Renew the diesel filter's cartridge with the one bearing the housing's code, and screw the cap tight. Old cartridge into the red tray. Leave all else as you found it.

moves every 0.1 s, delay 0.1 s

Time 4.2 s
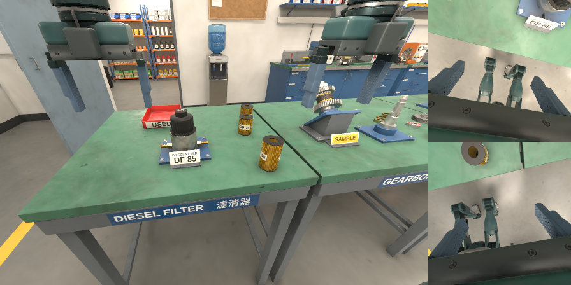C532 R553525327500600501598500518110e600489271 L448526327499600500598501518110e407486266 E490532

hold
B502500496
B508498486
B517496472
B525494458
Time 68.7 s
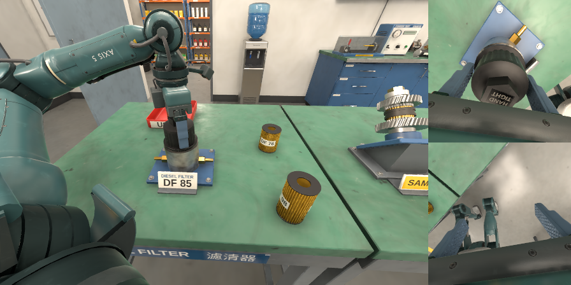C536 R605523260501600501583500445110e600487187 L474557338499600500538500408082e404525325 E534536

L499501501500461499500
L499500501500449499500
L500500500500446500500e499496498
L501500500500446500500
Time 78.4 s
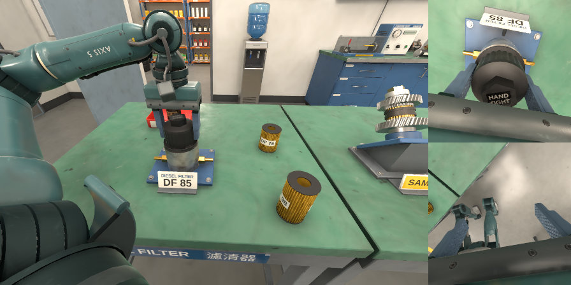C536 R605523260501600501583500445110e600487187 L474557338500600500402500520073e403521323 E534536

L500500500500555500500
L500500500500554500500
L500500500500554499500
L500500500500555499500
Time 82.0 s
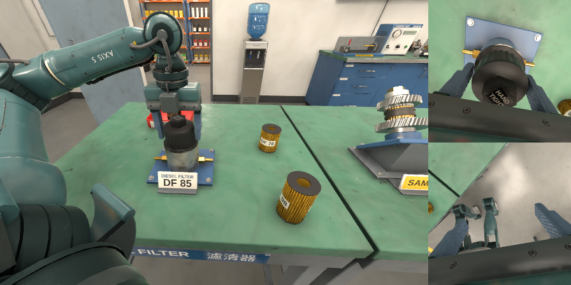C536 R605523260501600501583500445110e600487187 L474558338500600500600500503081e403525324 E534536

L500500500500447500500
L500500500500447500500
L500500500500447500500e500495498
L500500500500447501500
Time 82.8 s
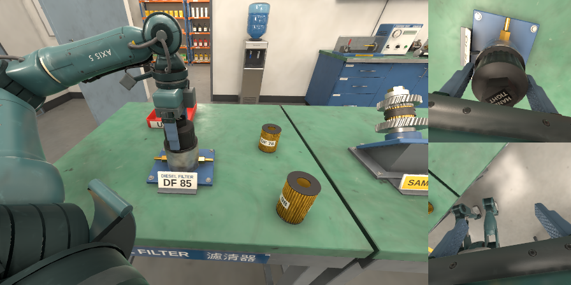C536 R605523260501600501583500445110e600487187 L474558338500600500488500599081e403524323 E534536

L500500500499447500500
L500499500500447500500
L500500500500447501500
L500500500500448501500e500496499
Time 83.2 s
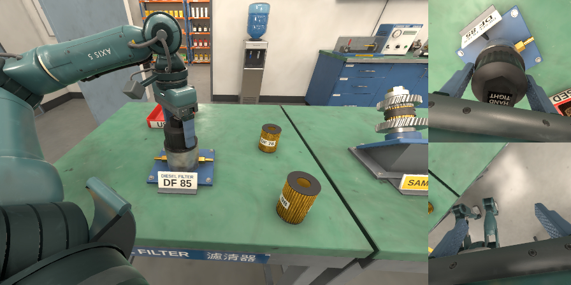C536 R605523260501600501583500445110e600487187 L474558338500600500428500570081e403523323 E534536

L500500500500447500500
L500500500500447500500
L500501500499447500500
L500500500499447500500e500495498
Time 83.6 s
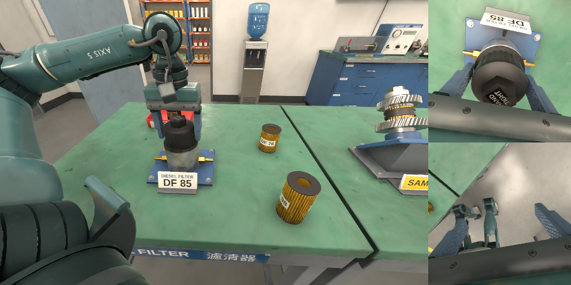C536 R605523260501600501583500445110e600487187 L474558338500600500400500499081e403522322 E534536

L500500500500449500500
L500499500500465500500
L500500500500485500500
hold
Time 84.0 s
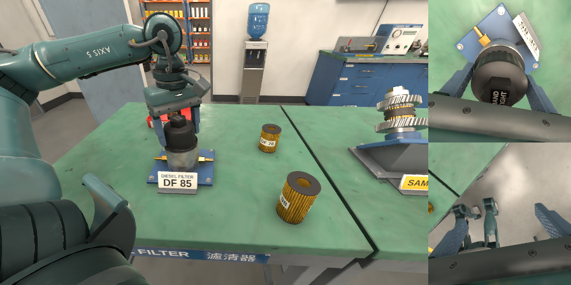C536 R605523260501600501583500445110e600487187 L474558338500600500423500436081e402520322 E534536

hold
L500500500500501500482
hold
hold
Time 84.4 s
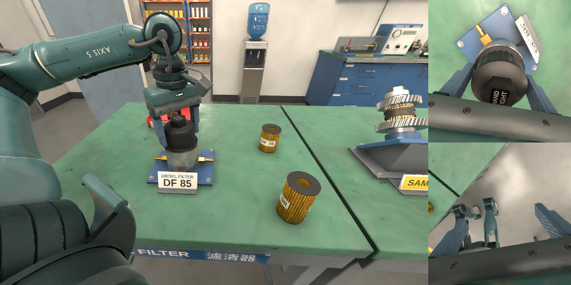C536 R605523260501600501583500445110e600487187 L474558338500600500425500434081e402520322 E534536

hold
L500500500500501500500
L500500500500518500500
L500500500500539500500
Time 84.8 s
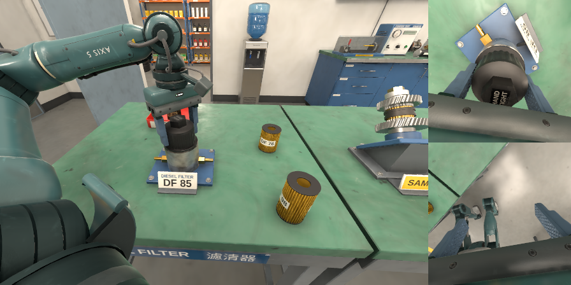C536 R605523260501600501583500445110e600487187 L474558338500600500424500435073e402520322 E534536

L500500500500551500500
L500500500500554500500e500500500
L500500500500554500500
L500500500501554500500
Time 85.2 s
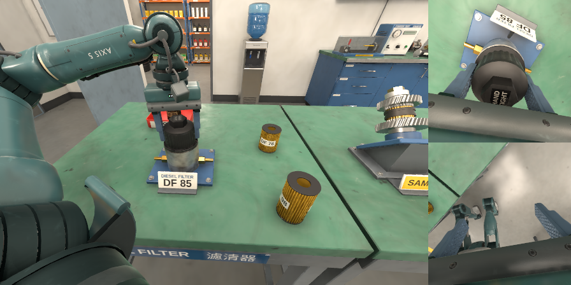C536 R605523260501600501583500445110e600487187 L474558338500600500400500496073e403521322 E534536

L500500500501555499500
L500500500501555499500
L500500500501554499500e498501499
L500500500500554499500
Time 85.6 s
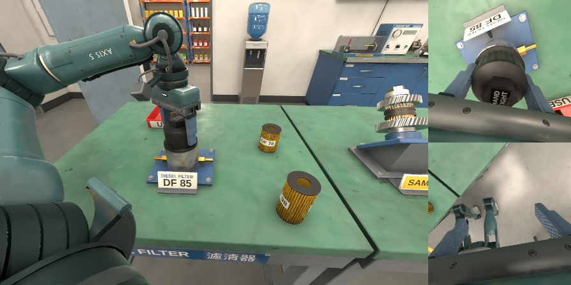C536 R605523260501600501583500445110e600487187 L474558338500600500428500569073e403523323 E534536

L500500500500554499500
L500500500500554499500
L500500500500554499500e499502500
L500500500500554499500
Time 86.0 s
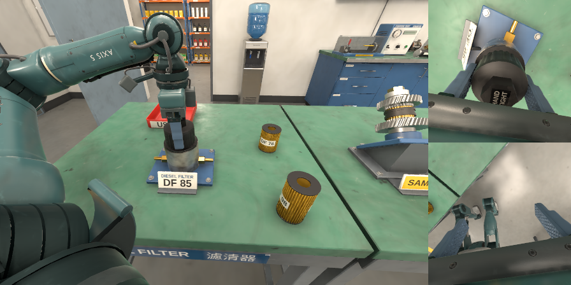C536 R605523260501600501583500445110e600487187 L474558338499600500499500600073e403524324 E534536

L500500500500555499500
L500500500500555499500
L500500500500554499500e499500499
L500500500500554499500
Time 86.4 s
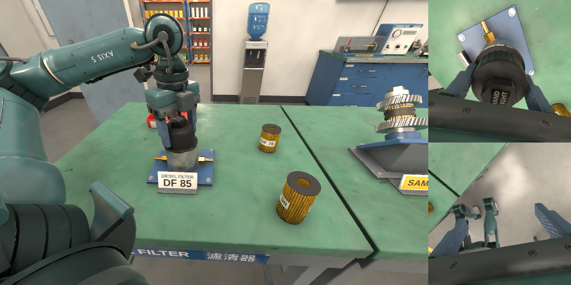C536 R605523260501600501583500445110e600487187 L474558338499600500578500563073e403524324 E534536

L500500500500554499500
L500500500499554499500
L500500500499546499500
L500500500499537499500
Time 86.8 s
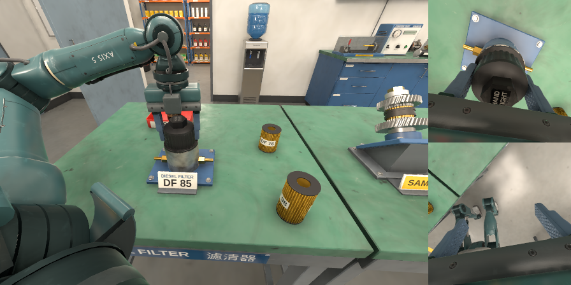C536 R605523260501600501583500445110e600487187 L474558338499600500600501498073e403525324 E534536

L500500500499528499500
L500500500499522499500e498498498
L500500499499517499500
L500500499500514499500
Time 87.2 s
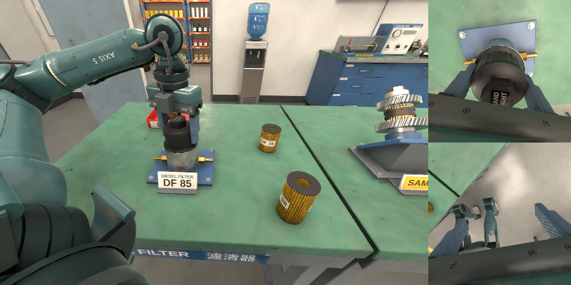C536 R605523260501600501583500445110e600487187 L474558338499600499591500458073e404525324 E534536

L500500500501509499500
hold
L501500501500505499500
hold
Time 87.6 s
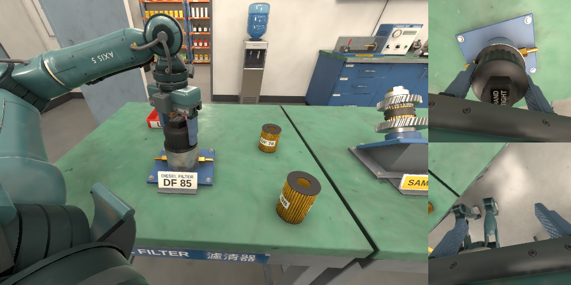C536 R605523260501600501583500445110e600487187 L474558338499600500587500450073e403525324 E534536

L500500500500500500500
hold
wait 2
L500500500500500500522
hold
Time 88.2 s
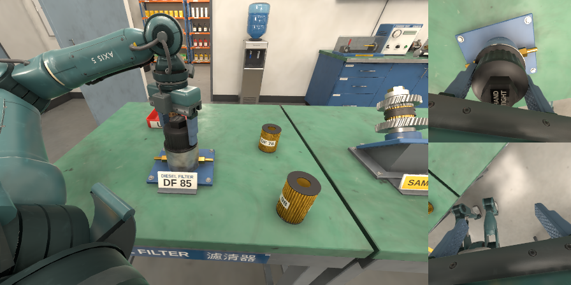C536 R605523260501600501583500445110e600487187 L474558338499600500586500450073e403525324 E534536

hold
hold
hold
L500495501500502500500
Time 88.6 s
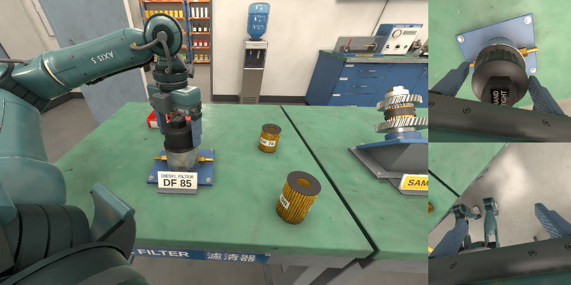C536 R605523260501600501583500445110e600487187 L474558338499600500586500450095e403525324 E534536

L501487501500504499500
L501475501
L500465501
L500459500
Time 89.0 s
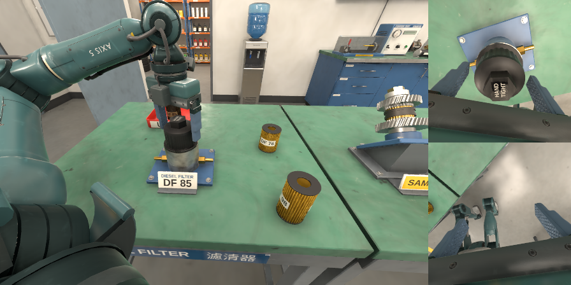C536 R605523260501600501583500445110e600487187 L474553338500600500584500446095e404524324 E534536

L500456500e511476499
L500457500e508467492
L500459500e506463487
L500467500e505468486
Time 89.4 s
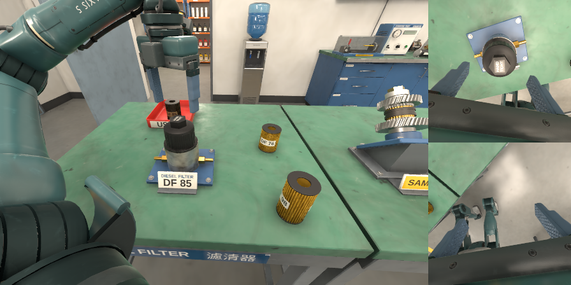C536 R605523260501600501583500445110e600487187 L474534338500600500584499447095e408514324 E534536

L500477501e504477489
L500487501e503487493
L500495500
hold
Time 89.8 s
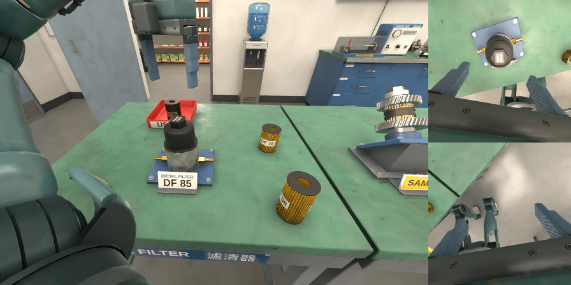C536 R605523260501600501583500445110e600487187 L474523338500600500584499447095e410503319 E534536

hold
hold
hold
hold
